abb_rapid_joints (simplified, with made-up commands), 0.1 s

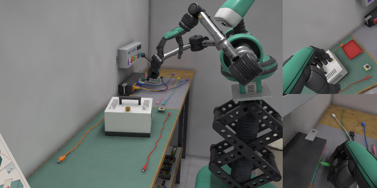R joints 95 37 -101 88 -134 96 -22, 620 -251 24, 44 -2 -90, -6 -100 -1, 0, tips 11 38 106, 19 53 109, 7 45 62, -10 43 56, -22 41 51. L joints -30 84 85 132 94 -96 36, 370 331 309, 0 0 -100, -100 0 0, 61, tips 15 -9 125, 21 -85 126, 4 -85 125, -12 -86 122, -27 -87 110. Torso joints 194. Base. Camera 169 1622 538, 24 -92 -30, -97 -26 1
T_ROB_R: MoveAbsJ [94.8,37.2,-100.7,88.4,-133.6,96.2,-22.3], v10, fine, tool0;
T_ROB_R: g_MoveTo 0.0;
T_ROB_R: Set_thumb [11.1,38.0,105.6];
T_ROB_R: Set_index [18.8,53.4,108.5];
T_ROB_R: Set_middle [6.8,45.1,62.3];
T_ROB_R: Set_ring [-10.0,42.6,56.1];
T_ROB_R: Set_little [-21.7,41.3,51.0];
T_ROB_L: MoveAbsJ [-30.5,84.3,85.2,131.5,93.7,-95.9,36.0], v10, fine, tool0;
T_ROB_L: g_MoveTo 60.6;
T_ROB_L: Set_thumb [15.3,-9.2,124.5];
T_ROB_L: Set_index [20.9,-84.9,125.6];
T_ROB_L: Set_middle [4.1,-84.7,125.3];
T_ROB_L: Set_ring [-12.4,-85.6,121.6];
T_ROB_L: Set_little [-27.0,-87.1,109.5];
Set_torso [193.6];
Set_base [0.0,0.0,0.0];

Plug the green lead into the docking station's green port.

T_ROB_R: MoveAbsJ [94.8,35.7,-100.5,85.6,-133.7,95.2,-23.3], v150, fine, tool0;
T_ROB_R: Set_thumb [20.7,60.6,89.8];
T_ROB_R: Set_index [24.9,30.5,89.6];
T_ROB_R: Set_middle [6.8,44.7,62.5];
T_ROB_R: Set_ring [-10.1,42.8,55.7];
T_ROB_R: Set_little [-21.2,40.8,51.4];
T_ROB_L: MoveAbsJ [-30.8,84.6,84.8,131.1,93.4,-95.5,35.9], v20, fine, tool0;
T_ROB_L: g_MoveTo 60.7;
T_ROB_L: Set_thumb [15.4,-8.9,124.5];
T_ROB_L: Set_index [20.9,-84.4,125.6];
T_ROB_L: Set_middle [4.1,-84.4,125.3];
T_ROB_L: Set_ring [-12.4,-85.8,121.6];
Set_base [-0.1,0.0,0.0];
